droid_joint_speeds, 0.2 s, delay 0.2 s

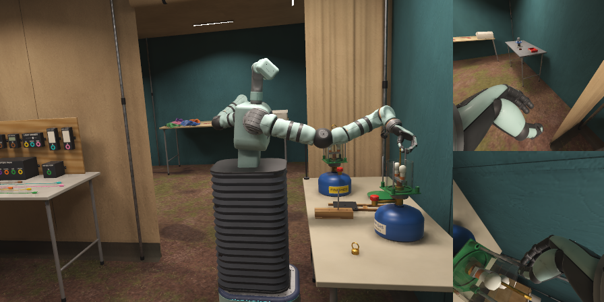R joints 72 23 -15 51 18 -116 43, 666 -363 333, -26 -70 -66, 94 -33 -3, 2, tips 13 32 104, 18 47 104, 3 46 102. L joints -67 23 92 115 124 -86 74, -2 622 387, 64 -19 -74, -8 -98 19, 30, tips 13 -18 104, 18 -61 105, 3 -60 105. Torso joints 262. Base. Camera 244 -1858 638, -20 96 -18, 98 19 -7

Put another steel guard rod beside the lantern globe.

[-0.02, -0.02, -0.02, -0.01, -0.02, 0.03, 0.02, 1.00, 0.000, 0.000, 0.000, 0.000, 0.000, 0.000, 0.000, 0.000, 0.000, 0.00, 0.00, 0.00, 0.00, 0.00, 0.00, 0.00, 0.62, 0.000, 0.000, 0.000, 0.000, 0.000, 0.000, 0.000, 0.000, 0.000, 0.000, 0.000, 0.000, 0.00]
